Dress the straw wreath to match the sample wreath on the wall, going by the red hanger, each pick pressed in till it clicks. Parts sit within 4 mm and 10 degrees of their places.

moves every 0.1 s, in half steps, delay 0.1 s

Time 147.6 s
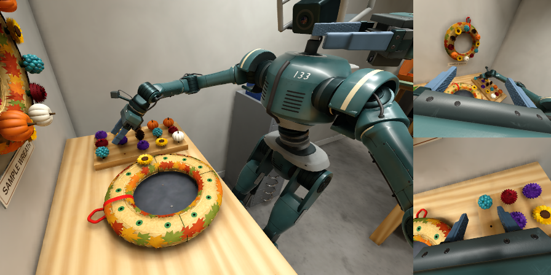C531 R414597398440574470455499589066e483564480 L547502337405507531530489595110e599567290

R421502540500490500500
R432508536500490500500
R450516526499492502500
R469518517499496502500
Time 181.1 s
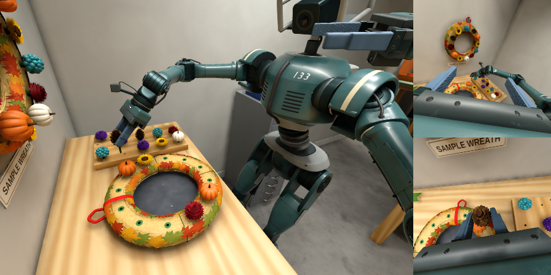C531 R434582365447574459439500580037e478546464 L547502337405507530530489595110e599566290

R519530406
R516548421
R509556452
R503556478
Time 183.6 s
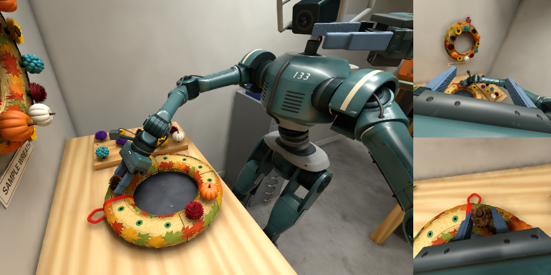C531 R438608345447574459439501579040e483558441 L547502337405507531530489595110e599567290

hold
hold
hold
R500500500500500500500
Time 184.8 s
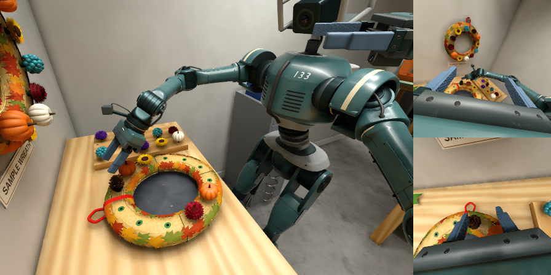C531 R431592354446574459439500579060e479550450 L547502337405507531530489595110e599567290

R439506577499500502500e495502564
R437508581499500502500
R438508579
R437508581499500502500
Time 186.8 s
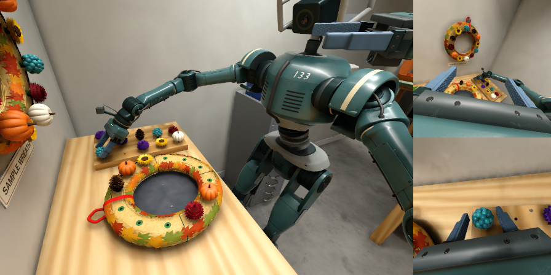C531 R402613392445572458439500579060e480559473 L547502337405507530530489595110e599567290

R500508500500500500460
R500506500500500500460
R500504500500500500460
R500504500500500500490
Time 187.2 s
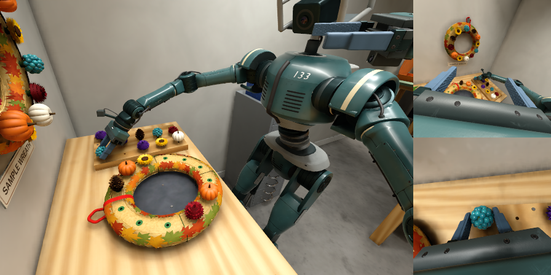C531 R402614392444572458439500579047e480560472 L547502337405507530530489595110e599567290

R500504500500500500490
R500504500500500500490
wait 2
R500484500
R501462498
R502432497e492462509
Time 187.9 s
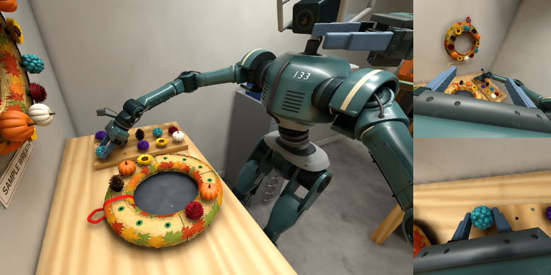C531 R402612392444571457439500579047e480560472 L547502337405507531530489595110e599567290

R507416490
R522412469
R541424443
R553436423
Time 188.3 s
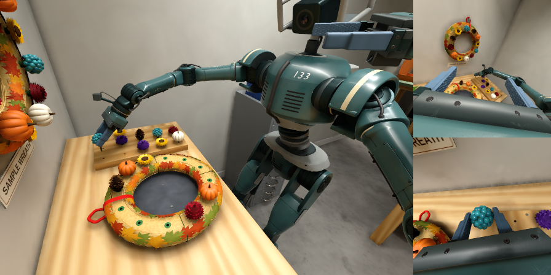C531 R405596388444571457439500579047e479552474 L547502337405507531530489595110e599567290

R558452416
R561466411
R565472409
R566476407
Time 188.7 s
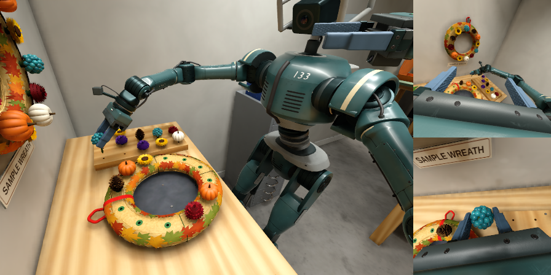C531 R417586370445572458439500579047e478548464 L547502337405507530530489595110e599567290

R564478408
R564482408
R565486409
R565496409
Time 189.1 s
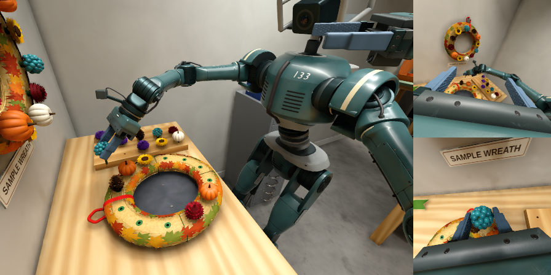C531 R431582350445572458439500579047e479546449 L547502337405507530530489595110e599567290

R565510409
R554534421e531508427
R542556439
R525564464
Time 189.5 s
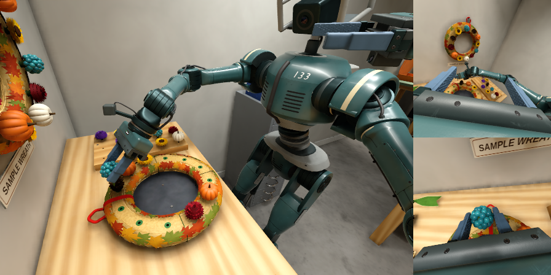C531 R443586332445572458439500579047e485546432 L547502337405507530530489595110e599567290

R513560485
R503542495
R500524500
R500510500
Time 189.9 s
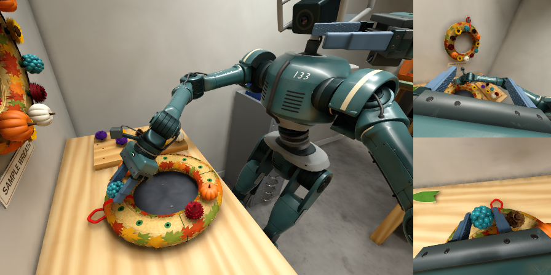C531 R446597328445571457439500579047e488552426 L547502337405507530530489595110e599567290

hold
hold
hold
R499508502
R499518502
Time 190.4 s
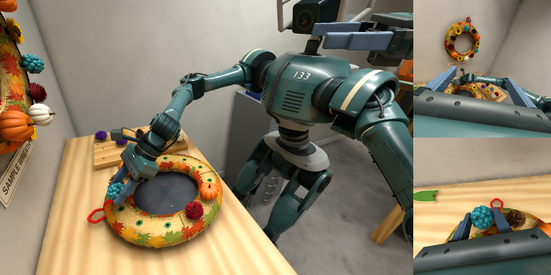C531 R446598328445571457439500579047e488553426 L547502337405507531530489595110e599567290

R499528502
R501532498
R501534498
R500536500
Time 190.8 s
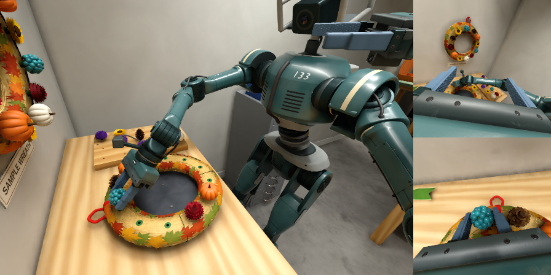C531 R446603328445572457439500579047e489555426 L547502337405507531530489595110e599567290

R499538502
R500530500
R502508501
R503494502
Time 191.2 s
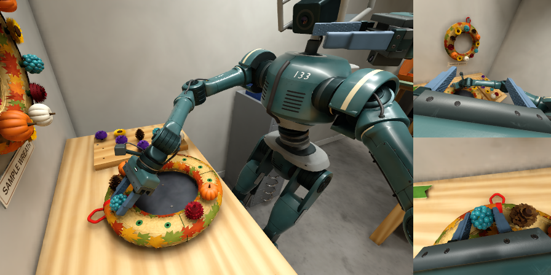C531 R446608328444571457439500579047e490558425 L547502337405507530530489595110e599566290

R503492502
hold
hold
R503492502498502499512
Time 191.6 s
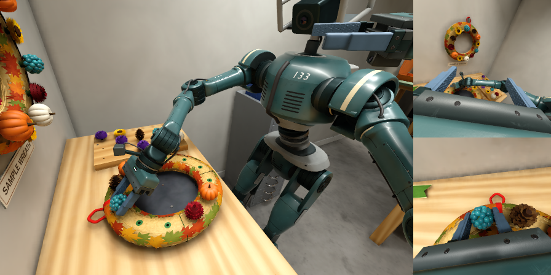C531 R446608328445572457439500579047e490558425 L547502337405507531530489595110e599567290

hold
hold
R499498502500500500500
R498488499
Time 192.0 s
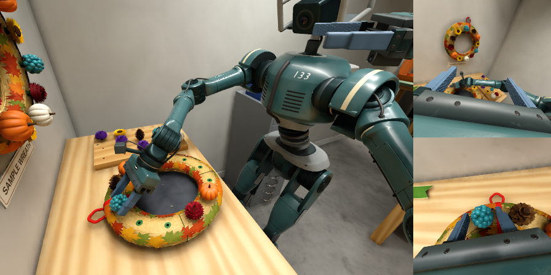C531 R446607329445572457439500579059e490557426 L547502337405507530530489595110e599566290

R500468500
R497446508
R490428522
R480436547500500500508
